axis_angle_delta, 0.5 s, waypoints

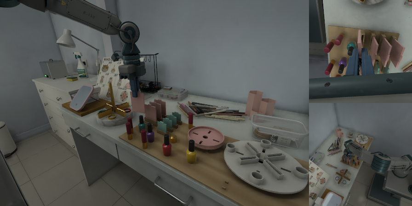R 582 60 159, 1 0 -100, 99 16 1, 4. Base. Camera 177 -368 349, 72 59 -37, 61 -79 -7

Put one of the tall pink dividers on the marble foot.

position: -3.0 10.3 2.0; rotation: -0.01 0.00 1.00 44.5; gripper: 0.0
base: 0.0 0.0 0.0
